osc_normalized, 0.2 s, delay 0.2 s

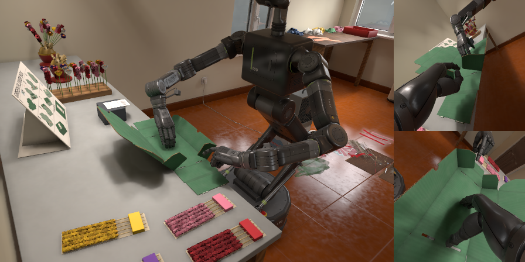R 573 -58 784, 1 -11 -99, 6 99 -11, 96, tips 16 -12 123, 21 105 124, 4 106 125, -13 107 122, -28 104 102. L 534 242 801, 20 -44 -87, -36 80 -48, 0, tips 33 -77 95, 29 -110 121, 6 -40 64, -9 -38 59, -21 -37 55. Base. Camera 1107 874 1439, -52 -69 -50, -82 57 6

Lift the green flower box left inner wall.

[0.000, 0.000, 0.000, 0.000, 0.000, 0.000, -0.83, 0.000, 0.000, 0.000, 0.000, 0.000, 0.000, 0.000, 0.000, 0.000, 0.000, 0.000, 0.000, 0.000, 0.000, 0.000, -0.100, 0.090, -0.028, -0.064, -0.046, 0.177, 1.00, 0.000, 0.000, 0.000, 0.000, 0.000, 0.000, 0.000, 0.000, 0.000, 0.000, 0.000, 0.000, 0.000, 0.000, 0.000, 0.000, 0.000, 0.000]
